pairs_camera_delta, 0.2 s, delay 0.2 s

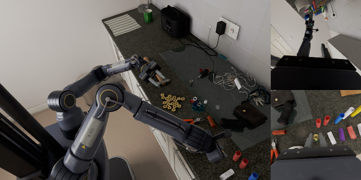R 355 254 757, 70 42 57, 15 70 -70, 21. L 123 -41 895, 49 54 -68, 65 -75 -12, 36. Camera 844, -17 -68 -72

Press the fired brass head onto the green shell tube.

R: position x=+1 y=+1 z=+2 rotation rx=-0.6 ry=-3.5 rz=+3.0 grip=-21 | L: position x=+0 y=+0 z=+0 rotation rx=+0.1 ry=+0.0 rz=+0.0
